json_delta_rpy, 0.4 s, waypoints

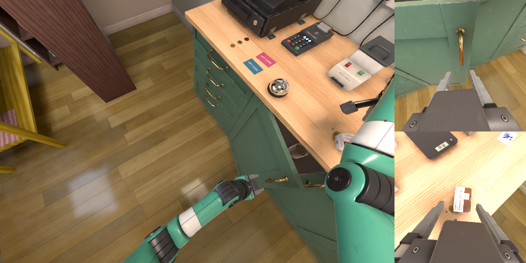R 455 -513 1006, -9 -51 -86, -99 17 0, 80. L 291 -255 767, 20 -70 -69, -95 -30 2, 45. Base. Camera 256 5 1410, 36 3 -93, 8 -100 0

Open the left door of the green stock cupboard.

{"right": {"position": {"x": 0.1, "y": -0.3, "z": -0.2}}, "left": {"position": {"x": 12.1, "y": -63.6, "z": -27.8}, "rotation": {"roll": 1.1, "pitch": -0.8, "yaw": -0.1}}, "base": {"forward": 0.1, "left": -0.1, "turn_left": 0.0}}
